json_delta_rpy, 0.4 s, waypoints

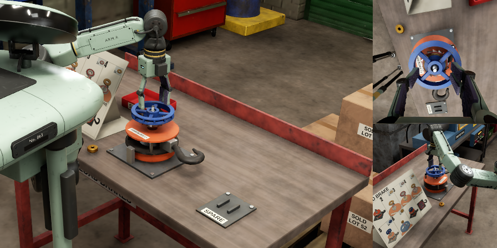R 664 0 191, 0 0 -100, 93 -38 0, 70. Base. Camera -751 -965 1009, 76 45 -46, 53 -84 5

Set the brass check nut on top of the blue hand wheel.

{"arm": {"position": {"x": -30.5, "y": 57.2, "z": 18.3}, "rotation": {"roll": 0.0, "pitch": 0.0, "yaw": 18.6}, "grip": 0.37}}
